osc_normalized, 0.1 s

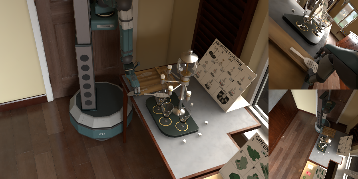R 234 -468 11, 1 0 -100, 30 -95 0, 27, tips 16 18 106, 16 76 108, 6 44 75. Base. Camera 17 -1964 1415, 10 73 -67, 99 -11 4

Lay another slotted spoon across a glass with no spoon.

[0.000, 0.000, -0.011, 0.000, 0.000, 0.000, 0.44, 0.000, 0.000, 0.000, 0.000, 0.000, 0.000, 0.000, 0.000, 0.000, 0.000, 0.000, 0.000]
